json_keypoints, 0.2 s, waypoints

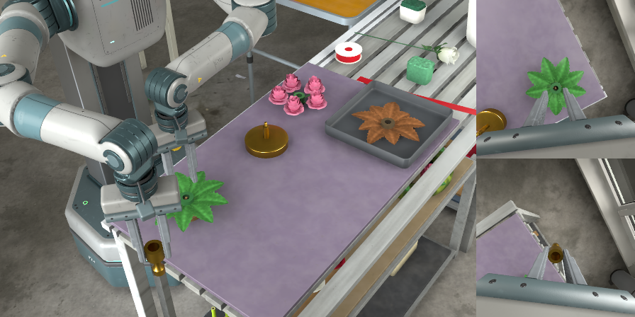R 765 -416 205, -1 0 -100, -56 -83 1, 35. L 573 -205 113, 0 0 -100, -28 -96 0, 39. Base. Camera 1451 -761 1086, -58 47 -67, 68 73 -7
{"right": {"points": [765.6, -415.5, 324.6, 780.4, -392.9, 204.5, 749.3, -438.7, 204.8]}, "left": {"points": [573.4, -205.0, 233.3, 564.5, -233.3, 113.3, 581.1, -176.7, 113.3]}, "base": [0.0, 0.0, 0.000]}

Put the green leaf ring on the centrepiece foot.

{"right": {"points": [765.6, -415.3, 325.3, 770.5, -407.4, 205.3, 759.3, -424.0, 205.4]}, "left": {"points": [572.0, -204.4, 205.4, 562.9, -232.7, 85.5, 579.5, -176.1, 85.4]}, "base": [-0.2, 0.1, 0.000]}
